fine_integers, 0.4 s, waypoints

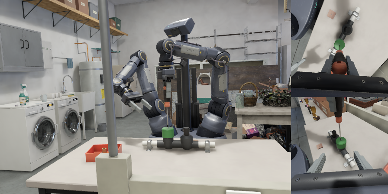R 353 -196 189, 38 76 -53, 90 -45 0, 77. L 423 -65 262, 0 -1 -100, 92 40 0, 32. Base. Camera 1521 81 373, -97 -22 -10, -22 97 -5
35284,-19561,18875,-20189,-12481,-11152,7700,42325,-6490,26217,17253,26230,-82,3189,0,0,0

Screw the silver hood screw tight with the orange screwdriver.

35297,-19569,18860,-20192,-12481,-11150,7700,42679,-6539,25940,27283,15544,46,2376,8,-5,-5
